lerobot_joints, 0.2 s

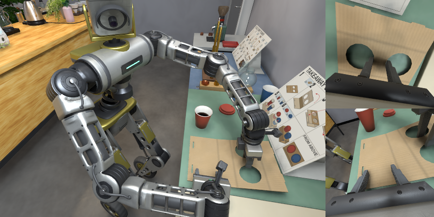R joints 40 17 -32 65 -93 94 -88, 462 -58 18, -29 76 -58, 93 36 0, 62. L joints 81 10 -99 56 -100 74 70, 577 73 25, 15 5 -99, 36 -93 0, 36. Torso joints 351. Base. Camera 504 -450 612, -40 67 -62, 86 51 0
{"right_j1.pos": 39.8, "right_j2.pos": 17.2, "right_j3.pos": -31.6, "right_j4.pos": 64.6, "right_j5.pos": -93.3, "right_j6.pos": 94.0, "right_j7.pos": -88.0, "right_grip.pos": 56, "left_j1.pos": 81.4, "left_j2.pos": 9.8, "left_j3.pos": -98.8, "left_j4.pos": 56.0, "left_j5.pos": -100.0, "left_j6.pos": 73.5, "left_j7.pos": 70.4, "left_grip.pos": 33, "t1.pos": 350.8, "forward.pos": 0.0, "left.pos": 0.0, "turn_left.pos": 0.0}

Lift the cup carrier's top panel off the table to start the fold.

{"right_j1.pos": 39.2, "right_j2.pos": 17.2, "right_j3.pos": -32.3, "right_j4.pos": 64.2, "right_j5.pos": -94.8, "right_j6.pos": 93.2, "right_j7.pos": -88.7, "right_grip.pos": 56, "left_j1.pos": 84.4, "left_j2.pos": 12.6, "left_j3.pos": -102.3, "left_j4.pos": 67.8, "left_j5.pos": -108.1, "left_j6.pos": 72.1, "left_j7.pos": 82.0, "left_grip.pos": 26, "t1.pos": 349.9, "forward.pos": -0.1, "left.pos": 0.1, "turn_left.pos": 0.0}
